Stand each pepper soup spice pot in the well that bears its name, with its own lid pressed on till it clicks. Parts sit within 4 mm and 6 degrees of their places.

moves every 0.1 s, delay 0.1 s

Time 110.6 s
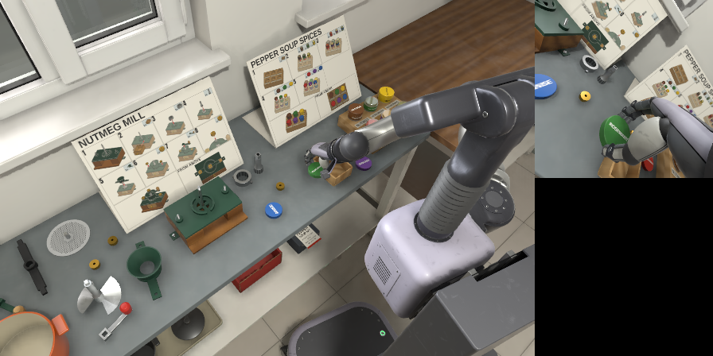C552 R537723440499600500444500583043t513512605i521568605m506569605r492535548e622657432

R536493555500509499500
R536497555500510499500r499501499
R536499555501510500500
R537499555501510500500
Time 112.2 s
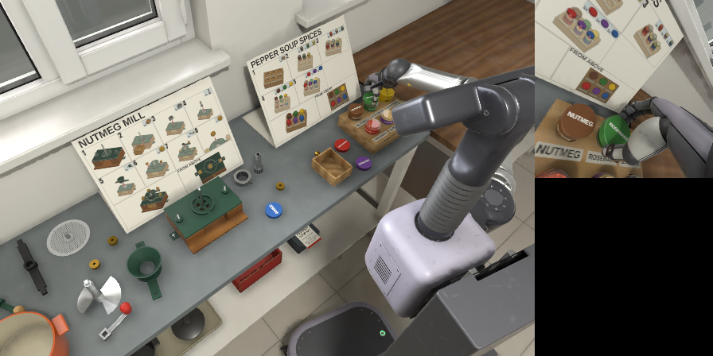C552 R587724515500600500484500599043t513512605i521568605m506569605r491536547e631663430

R507509510
hold
hold
hold
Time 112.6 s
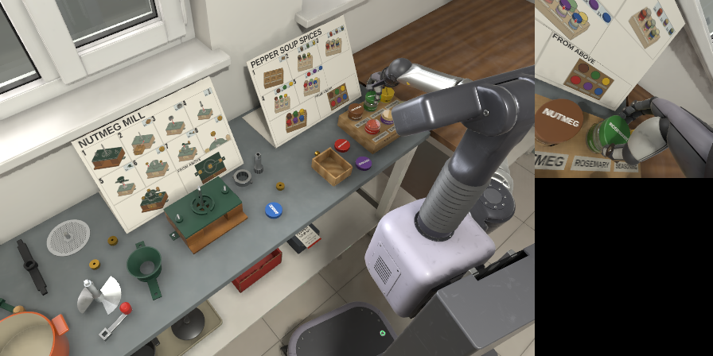C552 R589727518500600500485500599043t513512605i521568605m506569605r491536547e629665431

hold
R498501499
R498503499t505540485
R498505499
R499505499
R499506499
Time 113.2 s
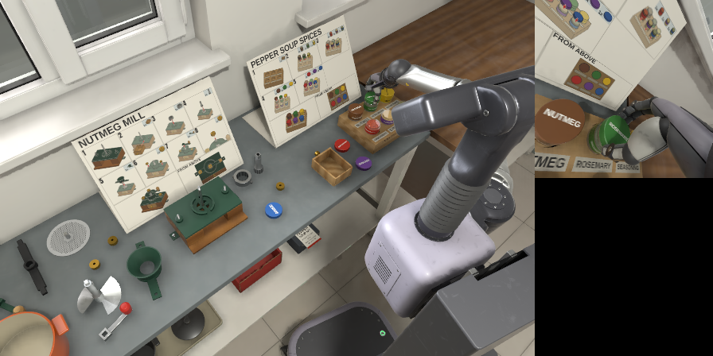C552 R588728518500600500485500599043t514512605i521568605m506569605r491536547e628665431

R499506499
R499506499
R499505499
R500505499
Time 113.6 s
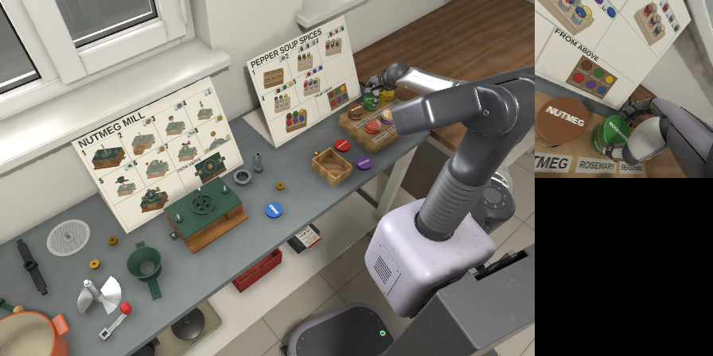C552 R588731518500600500485500599043t514512605i521568605m506569605r491536547e627666431

R500505499
R500508499
R500509499
R500511499
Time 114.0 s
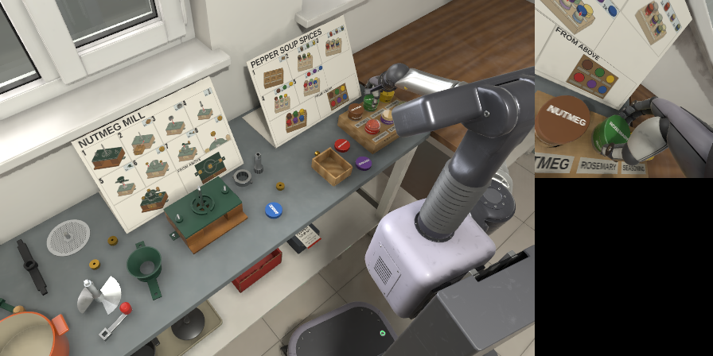C552 R588731518500600501485499599043t514512605i521568605m506569605r491536547e627667432

R500513499
R500515499
R500517499
R499501502500500500500
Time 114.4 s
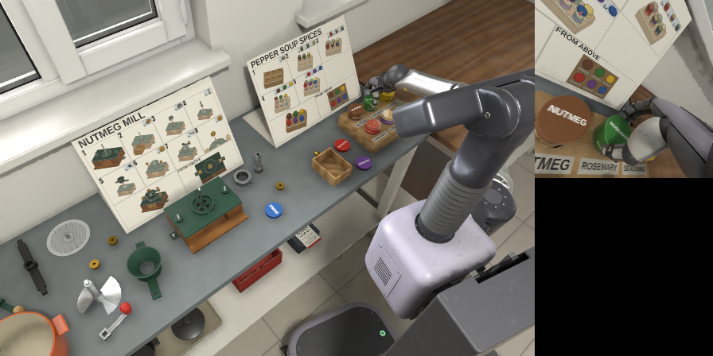C552 R588732518499600502485498599043t514512605i521567605m505568605r491536547e627667432

R500500500499500499500
R500501500
hold
hold
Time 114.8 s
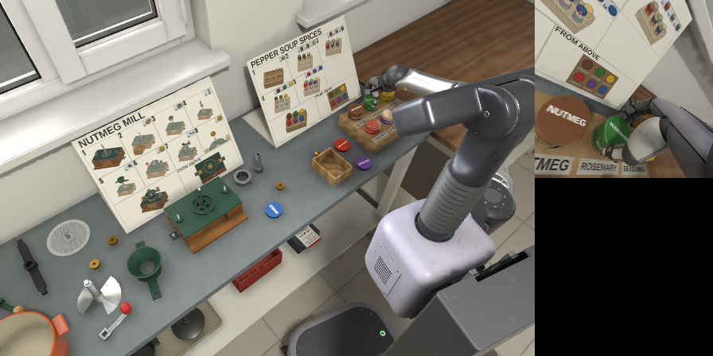C552 R588731518500600501485499599043t514511605i521567605m505568605r491536547e627667432

hold
R500502499499500500500t502539487i498480496m499481495
R500501499t501520496i499490499m500491498
R500499499t500499500i499500500m501500500
Rt500498500i500502500m501501500
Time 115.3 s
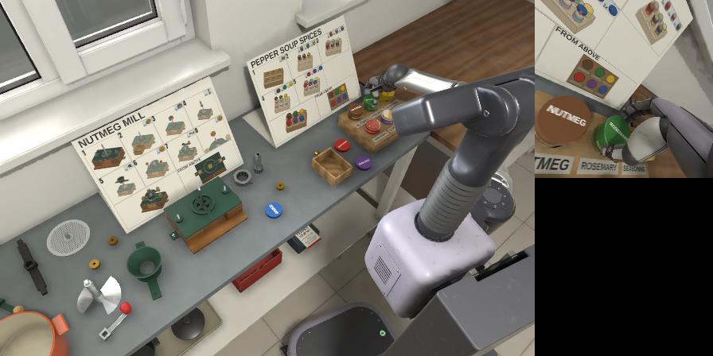C552 R588731518500600501485499599045t514510605i521568605m505569605r491536547e627667432

R500497498t500498500i500503500m500503500
R498492496t500497500i500504500m500504500
R495486492500499500500t500491499i500508500m500509500r500499503
R487481482500498500500t500489499i500511500m500512500r501498505
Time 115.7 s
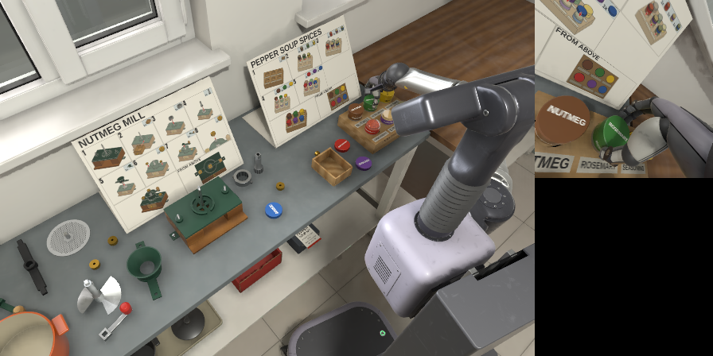C552 R588729517500600500485500599054t514506605i521573605m506574605r491536547e628665431

R480481471500497500500t499492500i500507500m500508500r501498505
R471484461500495500500t499497500m500502500r500499505
R466488454500493500500i499499500m500498500r500500504
R463492450500492500500t500501500r500500503
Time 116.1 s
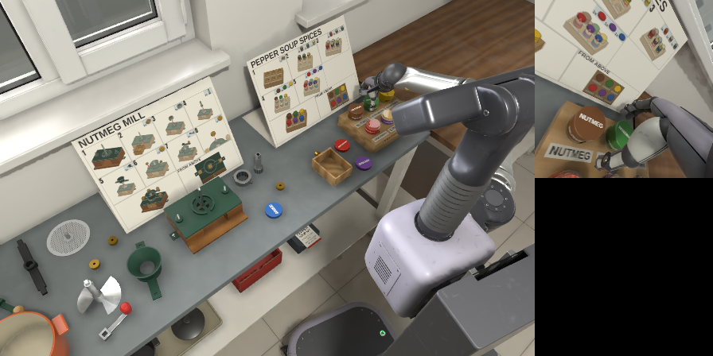C552 R579724506500600500480500598069t513498604i520579605m506580605r491534553e633660429

R463497448500492500500t500501500r500500502
R464507450499493500500e504500498
R466517454499494500500
R474529464499495500500
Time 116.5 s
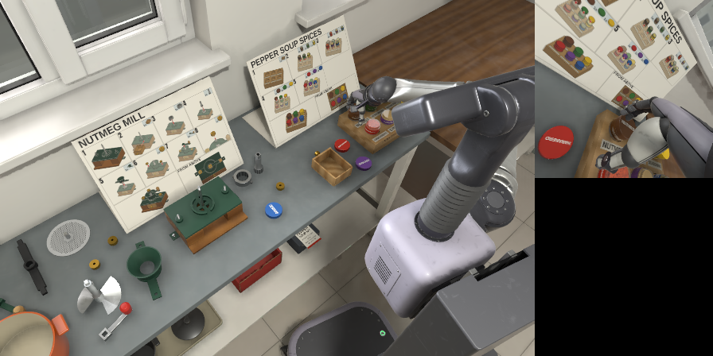C552 R566726489500600500471500596067t513499604i520579605m506579605r491534555e635659428

R482537475
R491535487500498500500
R495528494
R498516498
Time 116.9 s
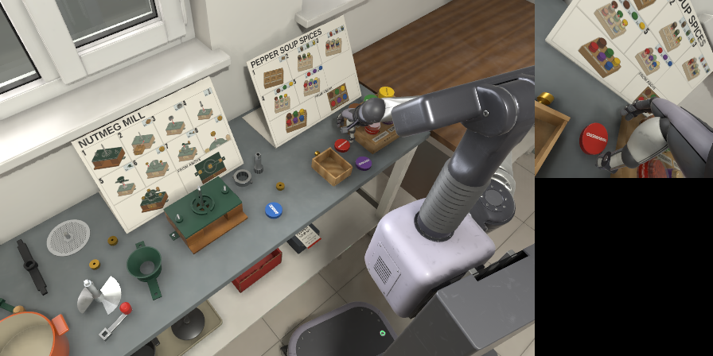C552 R562737482500600500468500595067t513499604i520579605m506579605r491534555e632663430

hold
R500501499
hold
hold
R500506499
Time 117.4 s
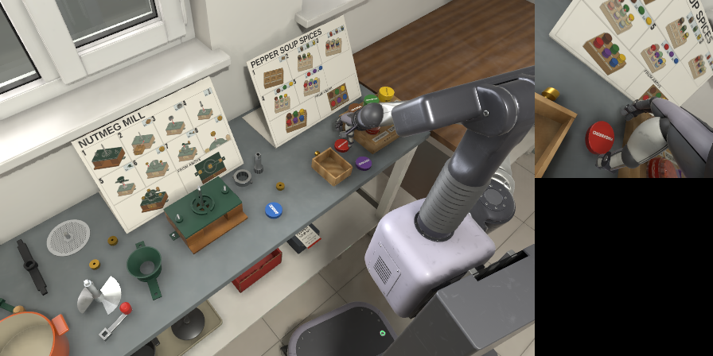C552 R562739482500600500468500595067t513499604i520579605m506579605r491534555e631664430

R500513499
R500520499
R499522499
R499520499
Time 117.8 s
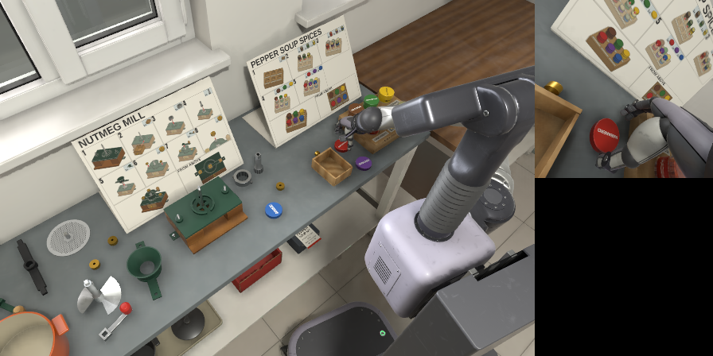C552 R562745482500600500468500595067t513499604i520579605m506579605r491534555e630666431

R499515499
R500509500
hold
hold
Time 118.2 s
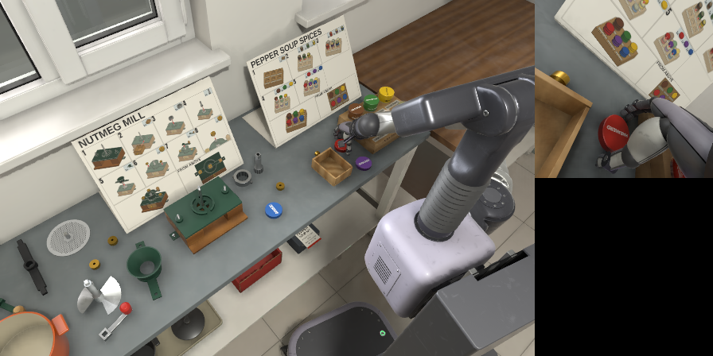C552 R562750482500600500468500595067t513499604i520579605m506579605r491534555e629668431

R499499499
hold
Rt500506500i500496500m500496500
Rt500513500i500488500m500488500
Rt500513500m500488500
Rt500512500i500489500m500488500
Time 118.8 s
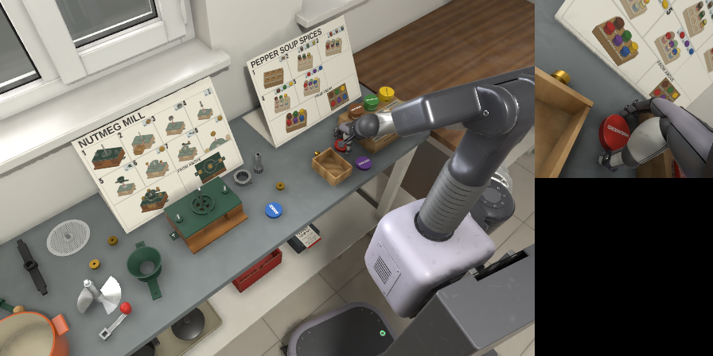C552 R562750482500600500468500595052t513507604i520572606m506572605r491534555e628668431

Rt499500500i500498500m500491500
Rt501515499i499494500m499495499r500500499
Rt502531493i499488498m499489496r500500498
Rt504543486i499482496m499484494
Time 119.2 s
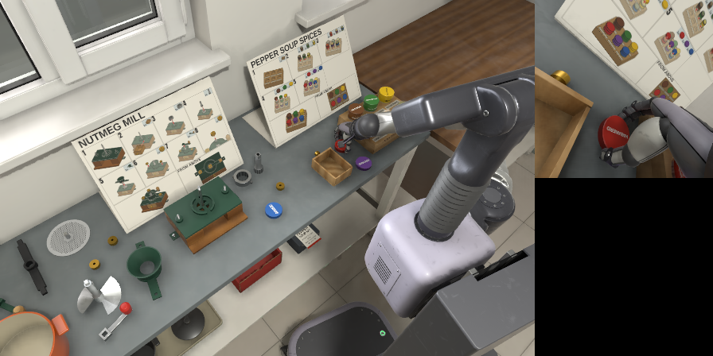C552 R562749482500600500468500595046t513509605i520568606m505568606r491534555e628668431

R500498499t503539487r500500497
R500492499t504539486i498478495m500480494e504501499
R501483499m500479494r500500498
R502470500500501500500r500500498
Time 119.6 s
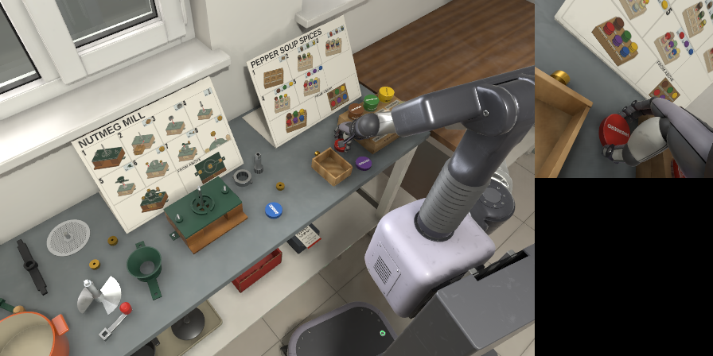C552 R562748482500600500468500595044t513512604i520569605m505568605r491534552e630668431

R505459501500502500500
R513450504500505500500r500500498
R522448506500509500500
R532455509500514500500r500501498
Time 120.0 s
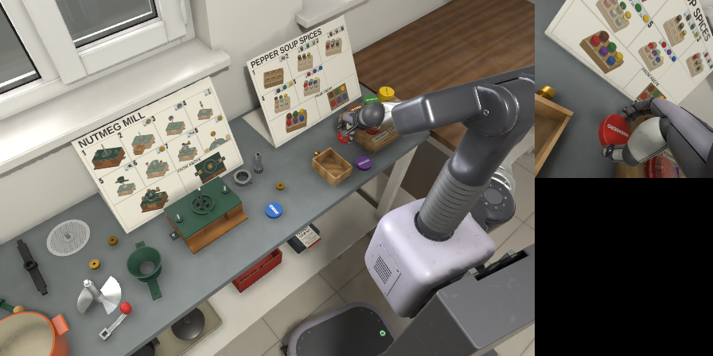C552 R565734483500600500472500596044t513512604i520568605m505568605r492534550e635661428

R539467512500517500500
R543483514500519500500
R542495514500518499500e517503490
R533505510500514499500t503539486r500501499e511507494
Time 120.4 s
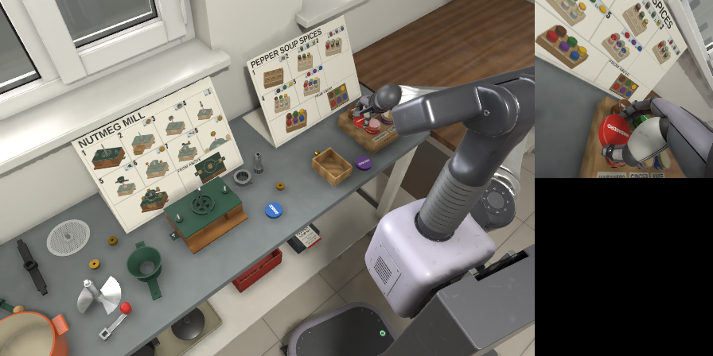C552 R578724488499600500491500600044t513512604i520568605m505568605r491535548e642659424

R522510506500509499500
R510508503
R504504501500502500500
hold
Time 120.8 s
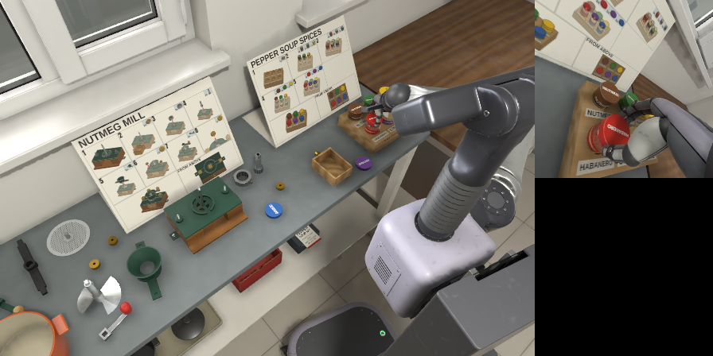C552 R586727490500600500502500600044t513512604i520568605m505568605r491536547e644661423

hold
hold
R499501499
R499503499
R500505499
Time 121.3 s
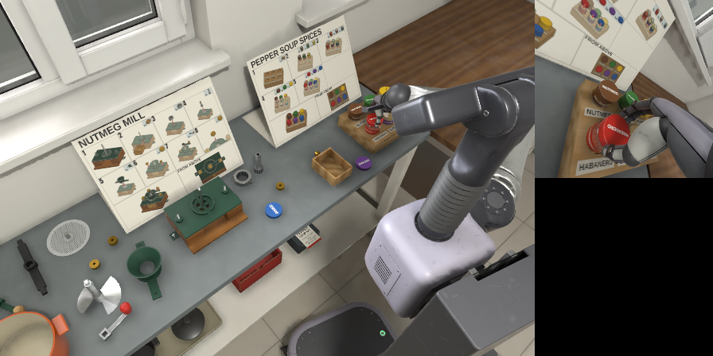C552 R586727490500600500502500600044t513512604i520568605m505568605r491536547e644661423

R500505500
R500505500
R499505500
R499506499
